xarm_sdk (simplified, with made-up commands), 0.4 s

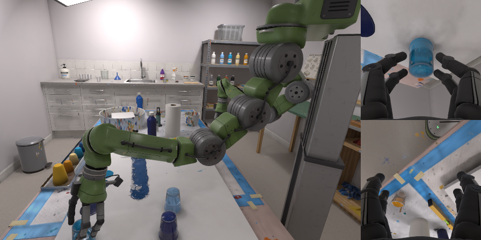R 360 -285 151, 0 0 -100, 0 100 0, 126, tips 18 -74 147, 18 74 147, -18 74 147, -18 -74 147. L 470 626 103, 10 29 -95, -94 34 0, 51, tips 19 34 147, 18 -33 146, -18 -34 147, -18 34 147. Base. Camera 46 882 559, 44 -85 -31, -88 -47 3
right.set_servo_cartesian([359.6, -284.6, 151.5, -180.0, -0.1, -180.0])
right.set_gripper_position(850)
right.move_thumb(18.4, -73.8, 146.7)
right.move_index(18.4, 73.6, 146.7)
right.move_middle(-18.4, 73.6, 146.7)
right.move_ring(-18.4, -73.6, 146.7)
left.set_servo_cartesian([470.2, 625.7, 103.3, 179.8, 17.7, -109.7])
left.set_gripper_position(347)
left.move_thumb(18.8, 34.0, 146.6)
left.move_index(18.4, -33.4, 146.4)
left.move_middle(-18.4, -33.9, 146.8)
left.move_ring(-18.4, 34.2, 146.9)
base.move(0.0, 0.0, 0.0)

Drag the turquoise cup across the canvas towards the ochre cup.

right.set_servo_cartesian([359.1, -284.9, 151.5, -180.0, 0.0, -180.0])
left.set_servo_cartesian([470.6, 628.8, 92.5, 179.9, 18.1, -109.6])
left.set_gripper_position(339)
left.move_thumb(18.8, 33.3, 146.7)
left.move_index(18.4, -32.9, 146.5)
left.move_middle(-18.4, -33.5, 146.8)
left.move_ring(-18.4, 33.7, 146.8)
